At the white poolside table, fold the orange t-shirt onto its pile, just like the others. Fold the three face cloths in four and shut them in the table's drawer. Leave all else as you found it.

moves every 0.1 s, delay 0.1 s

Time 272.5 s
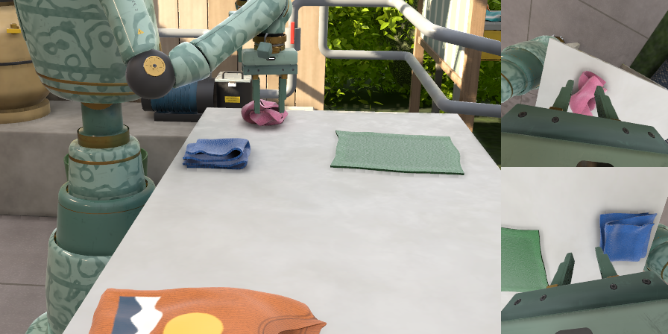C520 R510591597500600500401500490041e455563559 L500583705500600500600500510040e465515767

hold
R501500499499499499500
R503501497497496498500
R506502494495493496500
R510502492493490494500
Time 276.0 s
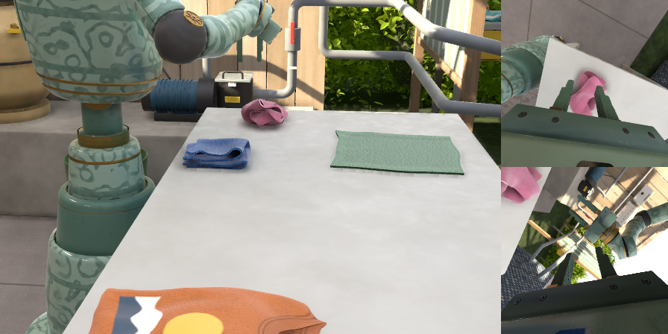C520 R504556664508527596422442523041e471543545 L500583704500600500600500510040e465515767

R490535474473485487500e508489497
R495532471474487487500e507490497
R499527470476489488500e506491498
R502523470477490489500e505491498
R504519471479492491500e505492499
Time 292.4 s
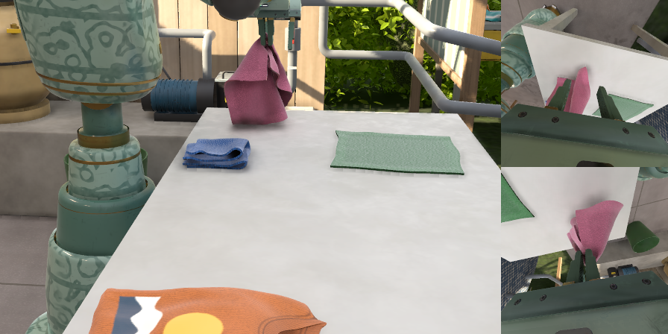C520 R509564657504590543400500510006e495527563 L520575707497594466600500491049e462517768

hold
hold
hold
hold
hold
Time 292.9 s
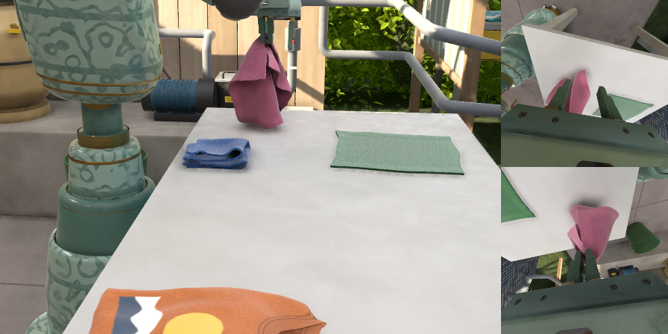C520 R509563657505591542400500510006e495527563 L520575707497594466600500491049e462517768

hold
hold
hold
hold
hold
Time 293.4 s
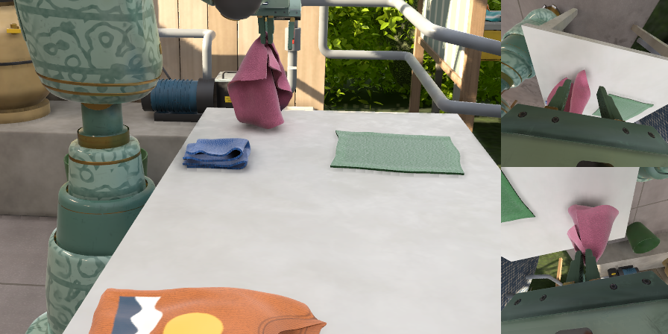C520 R509563657505591542400500510006e495527563 L520575707497594466600500491049e462517768

hold
hold
hold
hold
hold
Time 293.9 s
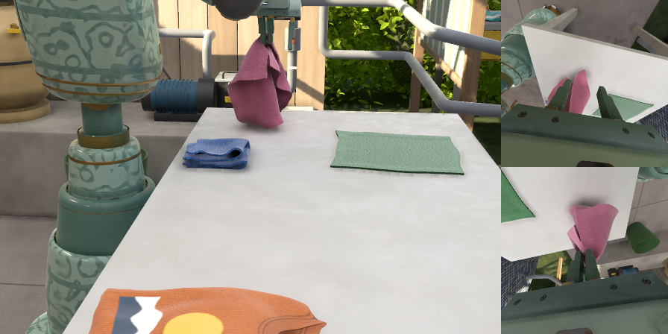C520 R509563657505591542400500510006e495527563 L520575707497594466600500491049e462517768

hold
hold
hold
hold
hold
hold
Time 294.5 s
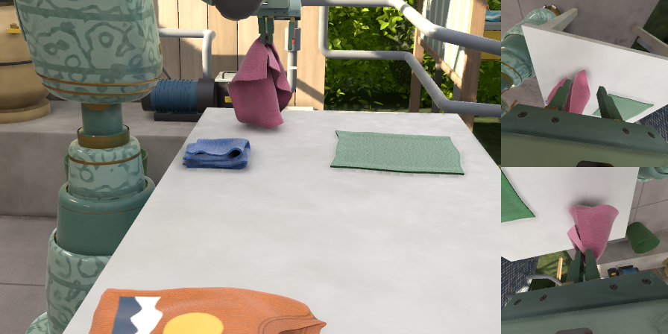C520 R509563657505591542400500510006e495527563 L520575707497594466600500491049e462517768

hold
R498497500499495500500
R496495501498490499500
R495494501498488499500
R495494501498487499500
R494493501498485499500
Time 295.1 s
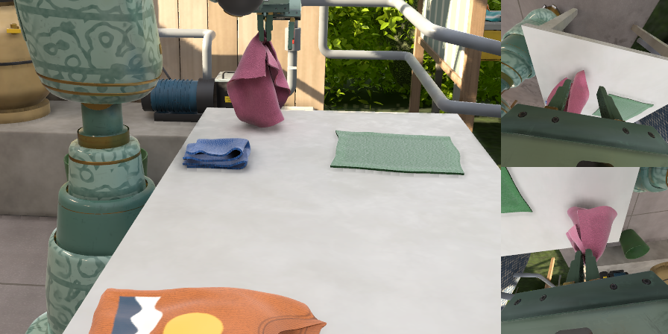C520 R507562657500592540400501496006e496525564 L520575707497594466600500491049e462517768

R494492502497484498500
R494492503497484498500
R493493503497483499500
R492493503497483499500
R493493503497483498500
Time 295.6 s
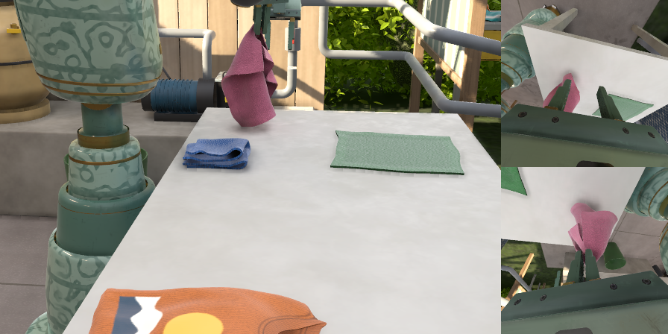C520 R504558658491593534406503466006e499521568 L520575707497594466600500491049e462517768

R493493505497482498500
R492493505496482498500 L499500500
R493493506496482498500 L498500500
R493495506497482498500 L496500500
R493495506497483499500 L494500500501500500500
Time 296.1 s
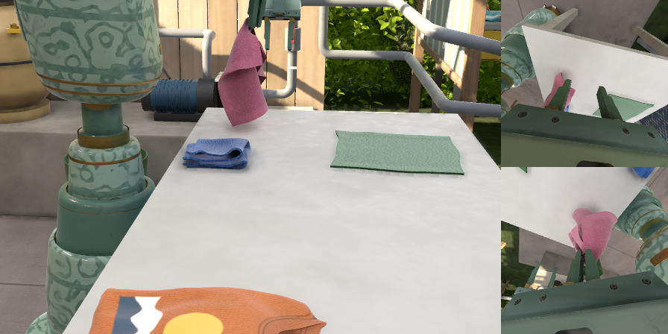C520 R501554661485596525422504438006e502517576 L519575707497594466600500491049e462517769

R493496507497483499490 L494500500
R494496507497484498500e503497518 L494500500
R494497507497484498500 L494500500
R494497507498485498500 L493500500501500500500
R495497507498486499500 L493500500
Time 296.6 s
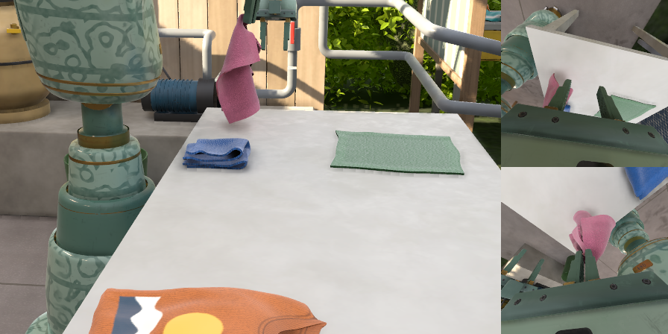C520 R497553664481597514444502417005e504514585 L516575707497594467600500491049e461517770

R496498506498487499500 L493500500501500500500
R497499505498489499500 L493500500501500500497
R504504503498493498500 L493500500
R512508501499497497500 L492500500501500500500
R517511500499498497500 L492501499
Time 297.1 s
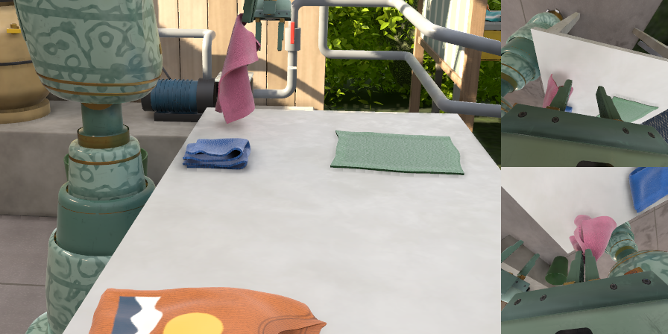C520 R498553667482598507460500408005e505512591 L513575708497595469600500491046e459517771

R518513499499498497500 L493501499501500500500
R519514500499499497500 L492500500
R520515500499499496500 L492500500501500500500
R520517500499498496500 L492500500
R521518499499498496500 L492500500501500500500
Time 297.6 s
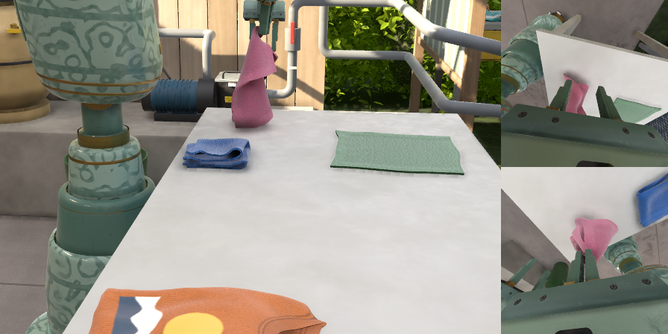C520 R508561667487599505463500407005e504517593 L509576707497595470600500491046e457516773

R521519499499499496500e495515506 L492500500
R521520500499499495500e494516507 L492500500501500500497
R521522499498498495500 L492500500501500500500
R521522499498498496500 L492500500501500500500
R520523499499498496500 L492500500501500500500
